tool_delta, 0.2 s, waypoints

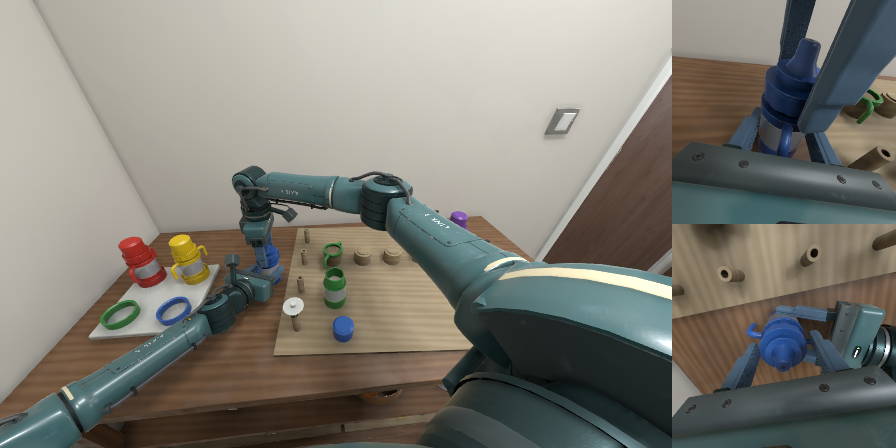R -192 411 466, -1 100 -1, 6 -1 -100, 68. L -193 467 467, 23 30 92, 97 1 -25, 57. Base. Head -35 34. Camera 1333, 0 56 83, 100 0 0

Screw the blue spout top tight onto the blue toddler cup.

R500499500500500487501 L500501500500500500491 E500500
